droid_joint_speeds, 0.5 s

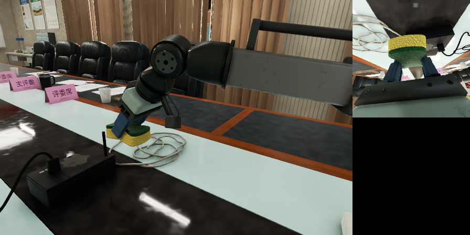R joints -65 97 155 161 -13 -60 20, 485 833 165, 42 45 -78, -74 67 -1, 46. Camera -5 790 359, 93 -15 -33, -15 -99 1

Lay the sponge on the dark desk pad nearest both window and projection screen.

[0.22, 0.02, -0.070, -0.071, 0.09, -0.01, -0.20, 0.52]
